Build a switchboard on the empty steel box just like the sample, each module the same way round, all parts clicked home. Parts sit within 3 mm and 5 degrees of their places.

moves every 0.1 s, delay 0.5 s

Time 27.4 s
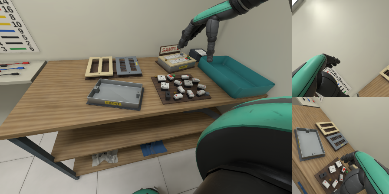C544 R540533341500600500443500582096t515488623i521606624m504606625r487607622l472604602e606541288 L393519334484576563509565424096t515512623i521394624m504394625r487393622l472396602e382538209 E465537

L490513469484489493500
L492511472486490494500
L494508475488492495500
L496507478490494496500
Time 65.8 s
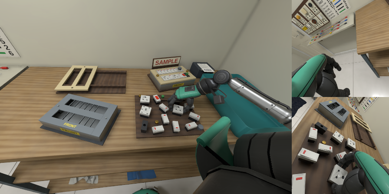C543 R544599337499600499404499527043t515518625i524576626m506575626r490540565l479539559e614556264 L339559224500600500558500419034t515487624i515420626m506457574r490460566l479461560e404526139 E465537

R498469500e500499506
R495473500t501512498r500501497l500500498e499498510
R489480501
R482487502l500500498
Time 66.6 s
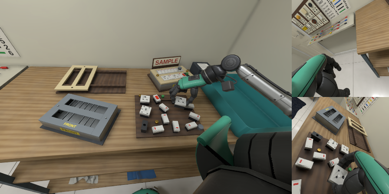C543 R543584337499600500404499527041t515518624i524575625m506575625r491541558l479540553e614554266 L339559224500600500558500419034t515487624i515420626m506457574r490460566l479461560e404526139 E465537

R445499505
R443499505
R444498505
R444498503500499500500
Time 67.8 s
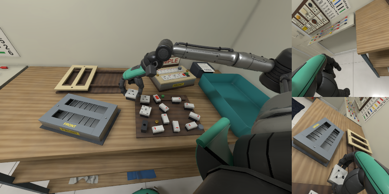C543 R483580340501600499403501525041t515518624i524575625m506575625r490543556l478542551e588526314 L339559224500600500558500419034t515487624i515420626m506457574r490460566l479461560e404526139 E465537

R447497481e447486509
R447497480e448486505
R448497481501499501500
R450497481
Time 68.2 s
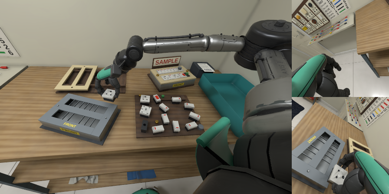C543 R463580336500600499403501524041t515518624i524575625m506575625r490543556l478542551e573518322 L339559224500600500558500419034t515487624i515420626m506457574r490460566l479461560e404526139 E465537

R456498484
R464498487501500501500e464497495
R473501491
R479506493
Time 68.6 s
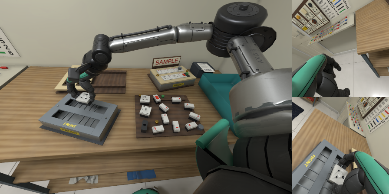C543 R439579327500600500403500523041t515518624i524575625m506575625r490543556l478542551e546512326 L339559224500600500558500419034t515487624i515420626m506457574r490460566l479461560e404526139 E465537

R486512495
R492514497
R497511499
hold
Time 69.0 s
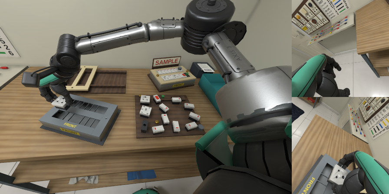C543 R425579321500600501403500522041t515518624i524575625m506575625r490543556l478542551e533512325 L339560224500600500558500419034t515487624i515420626m506457574r490460566l479461560e404526139 E465537

hold
R501500500
hold
R500501501
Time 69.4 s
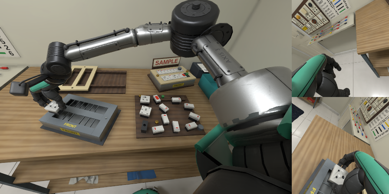C543 R419584319500600501403499522041t515518624i524575625m506575625r490543556l478542551e525515324 L339560224500600500558500419034t515487624i515420626m506457574r490460566l479461560e404526139 E465537

R499502501498500501500
R498505500
R499509500
R500512500
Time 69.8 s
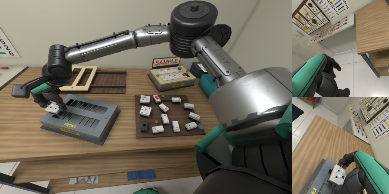C543 R419584320499600501403499523041t515518624i524575625m506575625r490543556l478542551e525515324 L339560224500600500558500419034t515487624i515420626m506457574r490460566l479461560e403526139 E465537

R500512500e497503500
R500511500e496500499
R500511500e496504500
R500508500t502512498e498503500
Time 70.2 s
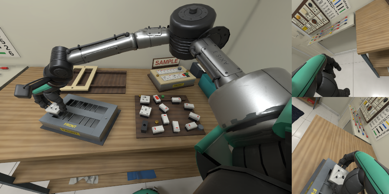C543 R419587320499600499403499522041t515518624i524575625m506575625r490543556l478542551e525517324 L339560224500600500558500419034t515487624i515420626m506457574r490460566l479461560e403526139 E465537

Re499501500
hold
hold
hold
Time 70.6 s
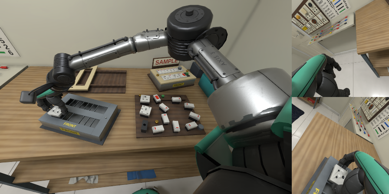C543 R419590320499600499403499523041t515518624i524575625m506575625r490543556l478542551e524517324 L339559224500600500558500419034t515487624i515420626m506457574r490460566l479461560e404526139 E465537

Rt500506499i499497499m500497499
R501500500t499500500i500500501m500501500
Rt500499500i500501500
Rt500499500i500502500m500502500
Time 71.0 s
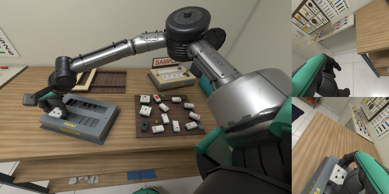C543 R419592320498600499403499523041t516518624i524575625m506575625r490543556l478542551e523518324 L339559224500600500558500419034t515487624i515420626m506457574r490460566l479461560e404526139 E465537

Rt500498500i500502500m500502500
Rt500497500i500503500m500503500
Rt500495500i500505500m500506500r500498504l501498502
Ri500506500m500506501l500499503
Ri500504500m500506501r500498507l501498505
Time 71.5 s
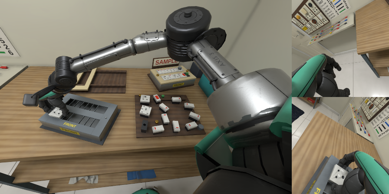C543 R419592320498600499403499523044t516517625i524576626m506576625r490543556l478542551e524518324 L339559224500600500558500419034t515487624i515420626m506457574r490460566l479461560e404526139 E465537

Rt499500500i500501500l500499503
R500493500500500499500i500499500m500504500
R499479500499500498500r500500502l500500502
R506473499500500497500m500499500r500500502
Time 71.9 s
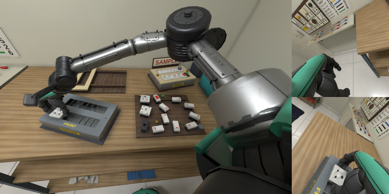C543 R419592320498600499403499523050t516514625i524579626m506579625r490543556l478542551e524518324 L339559224500600500558500419034t515487624i515420626m506457574r490460566l479461560e404526139 E465537

R519482495500500494500r500500502
R524496494500500494500m500497500r500500502l500500502
R517506496499500496500
R508512499
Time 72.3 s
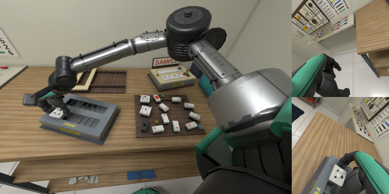C543 R419590319499600499403499523056t515512625i524582626m506585625r490541563l478540556e524516324 L339559224500600500558500419034t515487624i515420626m506457574r490460566l479461560e404526139 E465537

R503514499500500498500l501499501
R501513499500500499500
R500512499e497503500
R501513499e497503500
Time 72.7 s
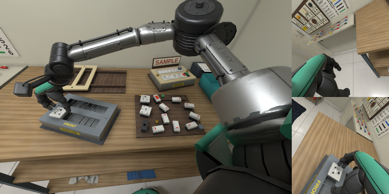C543 R426585318506600499403506523055t515512625i524582626m506583625r490541566l478540558e528513325 L339559224500600500558500419034t515487624i515420626m506457574r490460566l479461560e403526139 E465537

Ri500502500e496503500
Rm500502501
hold
Ri501503501m501503501
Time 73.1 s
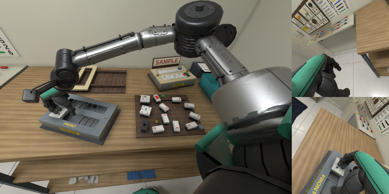C543 R427588318507600499403507523054t515512625i524581625m506581625r490541566l479539560e528515325 L339559224500600500558500419034t515487624i515420626m506457574r490460566l479461560e404526139 E465537

R502506500t500499500i501504501m501504501
R502499500i501505501m501505502
R502491500
R504483500i500503500
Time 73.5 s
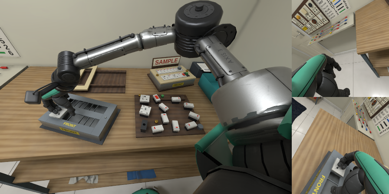C543 R426589318504600499403504523053t515512625i523580625m506580624r490541566l479539560e528514325 L339559224500600500558500419034t515487624i515420626m506457574r490460566l479461560e403526139 E465537

R509480502i500499500m500500499e510490499
R517484502500500500500m500498499e517490500
R525492504i500498500e524495502
R532498506500500501500e533499503
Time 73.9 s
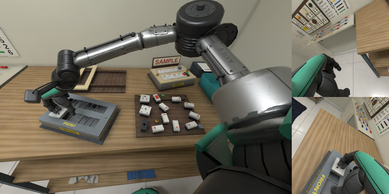C544 R427588318506600499403506523056t515511625i524583626m507583626r490541566l479539560e529514325 L339559224500600500558500419034t515487624i515420626m506457574r490460566l479461560e403526139 E465537

R539501508500501501500e541500502
R548502509500501501500
R554501509
R557502509500500501500
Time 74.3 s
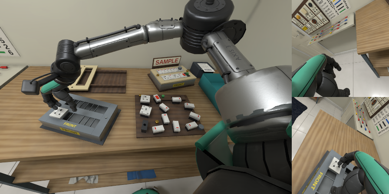C543 R431582318507600499403507523057t515511625i524584626m507584626r490541566l479539560e533512325 L339559224500600500558500419034t515487624i515420626m506457574r490460566l479461560e404526139 E465537

R557502510500500501500
R557502510500501501500e562520481
R556502510500501501500e559523475
R556502510500500501500
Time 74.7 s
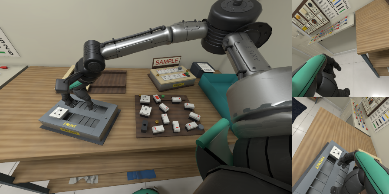C543 R449583322505600499403505524056t515511625i524583626m507583625r490541566l479539560e556513325 L339559224500600500558500419034t515487624i515420626m506457574r490460566l479461560e404526139 E465537

R555503509499500501500
R552501510
R545502509500501500500
R536503507
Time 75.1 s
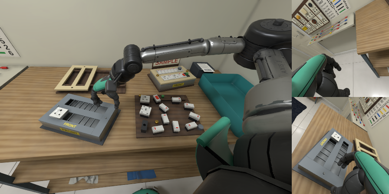C543 R469583326503600499403503525056t515511625i524583626m507583625r490541566l479539560e575519321 L339559224500600500558500419034t515487624i515420626m506457574r490460566l479461560e403526139 E465537

R527507505500500500500
R520512504
R514516503
R507517502
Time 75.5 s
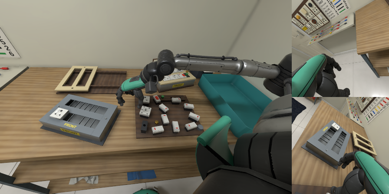C543 R494585330500600499403500525056t515511625i524583626m507583625r490541566l479539560e600535303 L339560224500600500558500419034t515487624i515420626m506457574r490460566l479461560e403526139 E465537

R502513501
R500506500
hold
hold
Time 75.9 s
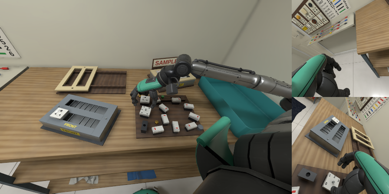C543 R503588332499600500403499526056t515511625i524583626m507583625r490541566l479539560e605540296 L339560224500600500558500419034t515487624i515420626m506457574r490460566l479461560e403526139 E465537

R500507501
R499514502501501500500
R499515501
R500511500
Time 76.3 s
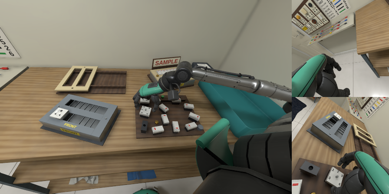C543 R505593332500600499403500526056t515511625i524583626m507583625r490541566l479539560e606540295 L339560224500600500558500419034t515487624i515420626m506457574r490460566l479461560e403526139 E465537

R500507500
hold
R500501500
hold
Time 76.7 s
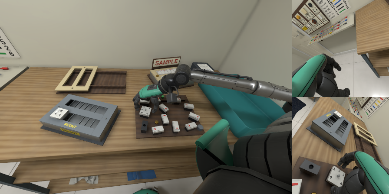C543 R505596333500600500404500526056t515511625i524583626m507583625r490541566l479539560e606540295 L339560224500600500558500419034t515487624i515420626m506457574r490460566l479461560e403526139 E465537

hold
Rt500505500i500495500m500494500
Rt500511500i500489500m500489500
Rt500503500i499499500m500498500
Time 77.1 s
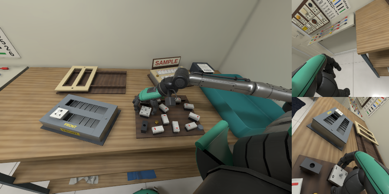C543 R505599333500600500404500526056t515511625i524583626m507583625r490541566l479539560e606540295 L339560224500600500558500419034t515487624i515420626m506457574r490460566l479461560e403526139 E465537

Rt501508499i499496499m499497499r500500498l500501498
Rt501511498i499495499m499495498r500500497l500500497
Rt501512498l501500497
Ri500494499m500494499r500500497l501500497
Rm500494499r500500497
R500496499l500500498
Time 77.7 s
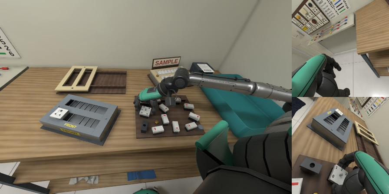C543 R505599333500600500404500526043t515517625i524576626m507576626r490541566l479539560e606540295 L339560224500600500558500419034t515487624i515420626m506457574r490460566l479461560e403526139 E465537

R500489500t500511498r500500497l500500498
R500479500
R500471500r500500497l500501498
R499470500500501500500
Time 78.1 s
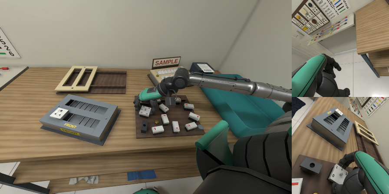C543 R505599333500600500404500526041t515520624i523576625m506575625r490540563l479539556e606540295 L339560224500600500558500419034t515487624i515420626m506457574r490460566l479461560e403526139 E465537

R496473500500504500500
R491479499500508500500r499501498l500501499
R486485499500512500500
R482491498500516500500
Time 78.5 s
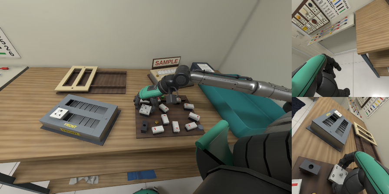C543 R505595333500600500404500526040t515519624i524575625m506575625r490540560l479539554e606540295 L339560224500600500558500419034t515487624i515420626m506457574r490460566l479461560e403526139 E465537

R480495498500518500500r500502499l500501499
R478497498500519500500
R478498498500520500500
R478499498500520500500
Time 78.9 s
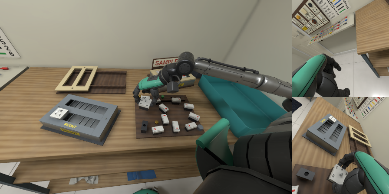C543 R503583332500600500406499534040t515520624i524575625m506575625r490541557l479541552e605538297 L339560224500600500558500419034t515487624i515420626m506457574r490460566l479461560e403526139 E465537

R479499498500520501500
R478498498500520501500
R478498497500520500500
R478498498500520500500
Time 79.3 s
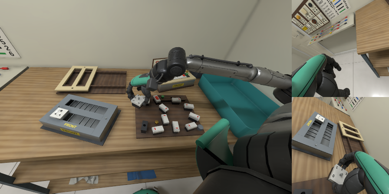C543 R494581332500600500418500557040t515520624i524575625m506575625r490543556l478542551e598533306 L339560224500600500558500419034t515487624i515420626m506457574r490460566l479461560e403526139 E465537

R479498498500520500500e460482520
R479498498500520500500e458482518
R478498498500520500500e456482515
R478498498500520500500
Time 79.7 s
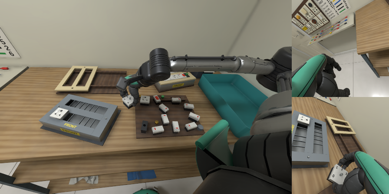C543 R486581331499600500434499575040t515520624i524575625m506575625r490543556l478542551e589528314 L339560224500600500558500419034t515487624i515420626m506457574r490460566l479461560e403526139 E465537

R478498498500520500500
R478497498500520500500
R478498498500519500500
R479499498500519500500
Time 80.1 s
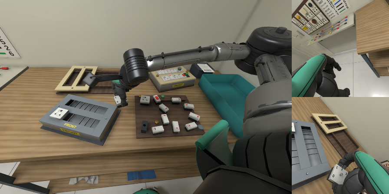C543 R478580330499600500458499591040t515520624i524575625m506575625r490543556l478542551e573521322 L339560224500600500558500419034t515487624i515420626m506457574r490460566l479461560e403526139 E465537

R479499499500519500500
R481503498500518500500
R483508498500515500500
R488512499500510500500e477503498
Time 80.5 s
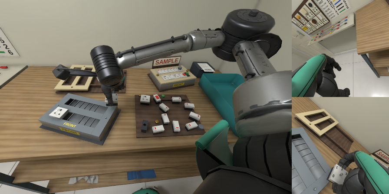C543 R469578329499600500485500599040t515520624i524575625m506575625r490543556l478542551e555515326 L339559224500600500558500419034t515487624i515420626m506457574r490460566l479461560e404526139 E465537

R494513500500506500500
R498510500
hold
hold
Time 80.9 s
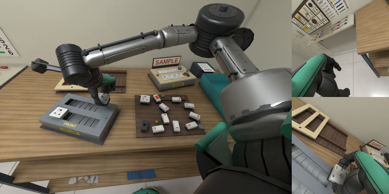C543 R460579328499600500512500599040t515520624i524575625m506575625r490543556l478542551e538515326 L339559224500600500558500419034t515487624i515420626m506457574r490460566l479461560e404526139 E465537

hold
R501501500
R501504500500500499500
R501508500
